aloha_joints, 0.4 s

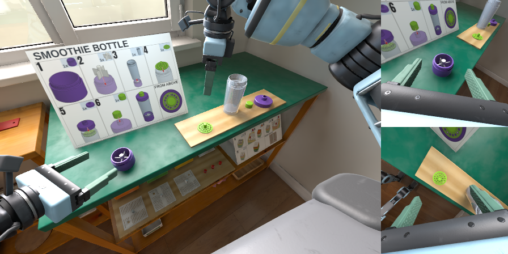R joints 133 40 -82 86 -82 103 -10, 570 -240 1031, 5 3 -100, 84 -54 3, 100. L joints 45 29 -16 137 -132 68 -4, 478 109 920, 61 -68 -40, -76 -65 -4, 89. Torso joints 352. Camera 208 -31 1255, 65 -27 -71, -38 -93 0
[0.791, 0.512, -0.283, 2.399, -2.301, 1.180, -0.067, 0.81, 2.329, 0.697, -1.429, 1.494, -1.436, 1.803, -0.173, 0.91, 0.352]

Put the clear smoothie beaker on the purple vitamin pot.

[0.760, 0.481, -0.306, 2.362, -2.338, 1.142, -0.072, 0.81, 2.367, 0.773, -1.479, 1.281, -1.486, 1.838, -0.612, 0.91, 0.353]
